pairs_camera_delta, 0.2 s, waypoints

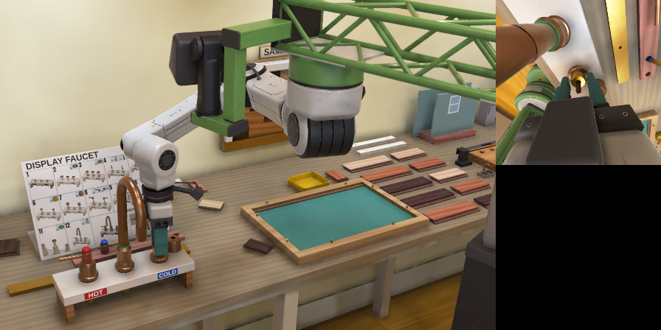R -202 183 1439, -3 91 41, -28 -40 87, 35. Base. Camera 1670, 3 -91 -41

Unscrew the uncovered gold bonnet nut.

position x=-1 y=+0 z=+0 rotation rx=-1.0 ry=+24.9 rz=+11.3 grip=+2 | base forward=+0 left=+0 turn_left=+0.0
